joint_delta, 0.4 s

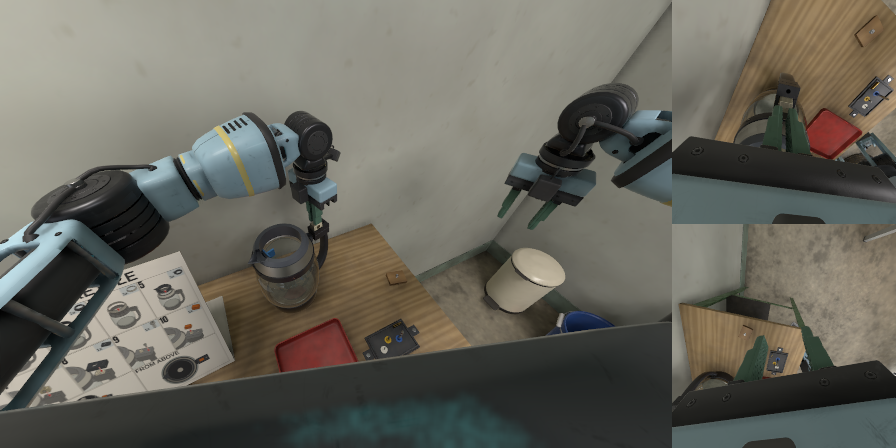R joints 95 74 -77 106 -89 101 -103, 398 -431 301, -1 -1 -100, -71 -71 1, 46. L joints 94 5 -84 67 84 -94 8, 510 -8 240, -1 0 -100, -81 -59 0, 7. Torso joints 514. Base. Camera 97 -10 640, 69 -8 -72, -12 -99 0

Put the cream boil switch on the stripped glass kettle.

L493500497500495506500494 B500500500
